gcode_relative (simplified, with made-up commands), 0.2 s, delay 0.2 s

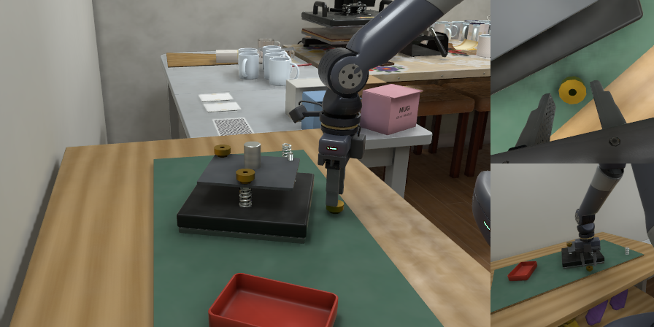R 460 136 48, 0 -1 -100, -17 -98 1, 44. Base. Camera 465 999 444, 17 -91 -37, -98 -18 0

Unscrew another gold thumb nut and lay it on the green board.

G91 G1 X11.7 Y-1.6 Z38.1 A-0.5 B-0.3 C-20.4 S43.5
